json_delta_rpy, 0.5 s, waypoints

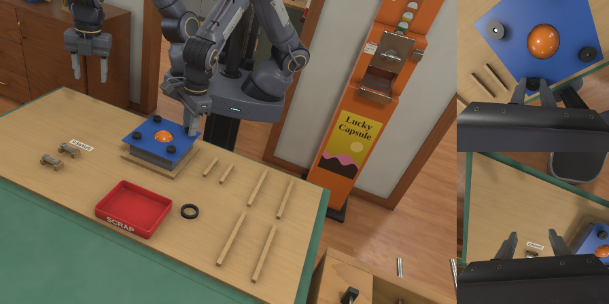R 451 -343 164, 0 0 -100, -23 97 0, 60. L 480 -40 93, 0 0 -100, -74 -67 0, 24. Base. Camera 1283 116 634, -81 -3 -59, -17 97 18

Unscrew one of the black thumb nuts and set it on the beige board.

{"right": {"position": {"x": 0.3, "y": 0.1, "z": -0.1}}, "left": {"position": {"x": 0.6, "y": 0.1, "z": -0.5}, "rotation": {"roll": 0.0, "pitch": 0.1, "yaw": 22.5}, "grip": 0.33}}
